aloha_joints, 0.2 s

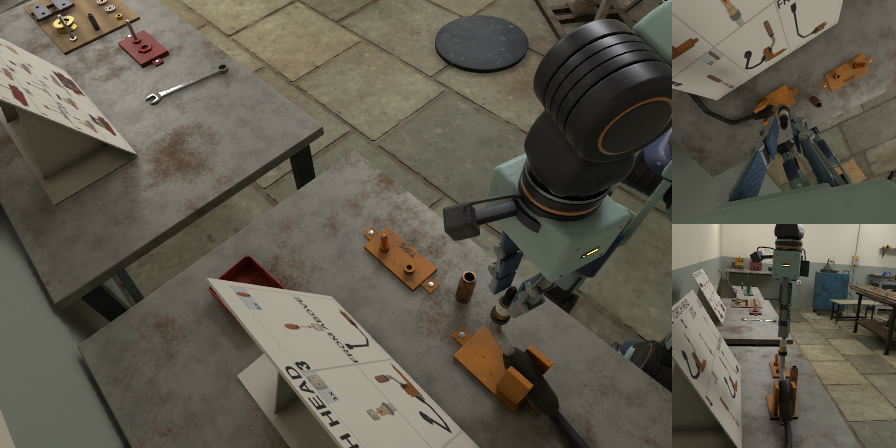R joints -9 33 -43 84 23 73 166, 530 -177 213, -1 1 -100, -39 -92 -1, 22. Torso joints 350. Camera 812 -141 699, -38 -43 -82, -66 75 -8
[-0.158, 0.581, -0.749, 1.467, 0.409, 1.271, 2.903, 0.16, 0.350]

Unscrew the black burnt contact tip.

[-0.157, 0.581, -0.747, 1.467, 0.408, 1.271, 2.896, 0.00, 0.350]
